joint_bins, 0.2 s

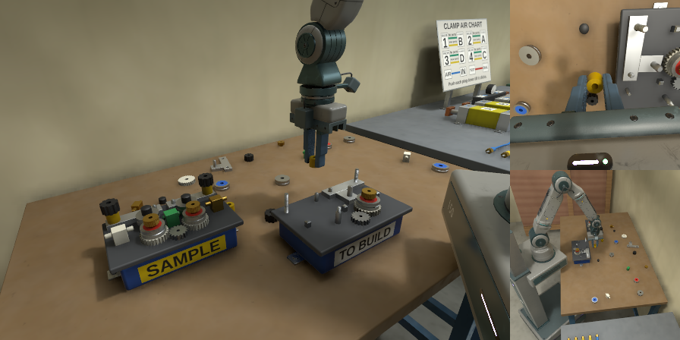R joints 23 24 -3 129 3 27 -85, 406 -166 118, 1 0 -100, -83 56 0, 21. Torso joints 555. Base. Camera 299 397 359, 36 -83 -42, -92 -38 -5

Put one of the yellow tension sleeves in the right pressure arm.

141 112 125 149 127 125 120 1 128 128 128 128
